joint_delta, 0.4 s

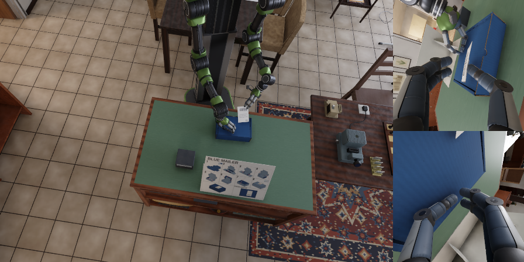R joints -13 10 74 4 -79 -41, 580 -29 95, 44 58 -68, 39 56 73, 3, tips 0 -10 145, 12 10 147, -12 10 147. L joints 9 -19 102 37 -78 -52, 442 97 162, 64 -72 -28, -43 -3 -90, 25, tips 0 22 144, 12 -19 146, -12 -19 146. Torso joints 789. Base. Camera 1313 -505 1797, -41 12 -90, 19 98 5

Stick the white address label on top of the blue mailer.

R500503485500506500522t500477505i500500500m500500500 L617489549500399431498t500498501i500500500m500500500 B500500500
